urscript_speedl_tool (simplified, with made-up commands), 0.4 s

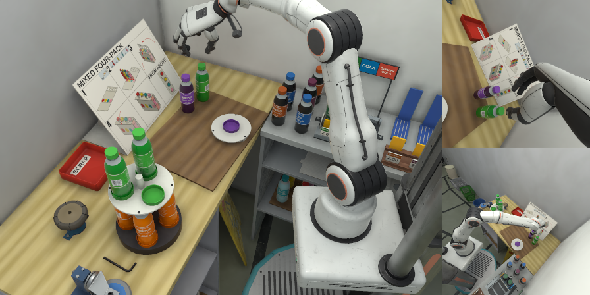R -81 851 1232, -4 94 34, -100 -3 -4, 50, tips 21 31 177, 34 102 178, 9 102 178, -14 57 94, -30 55 85. Camera 1125, 0 74 67, 100 0 0

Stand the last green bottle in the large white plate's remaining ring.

speedl(in_tool([-0.057, -0.032, 0.132, 0.04, -0.01, 0.15]), a=5)
rq_move(162)
set_thumb([0.000, 0.000, 0.000])
set_index([0.000, 0.000, 0.000])
set_middle([0.000, 0.000, 0.000])
set_ring([0.000, 0.000, 0.000])
set_little([0.000, 0.000, 0.000])
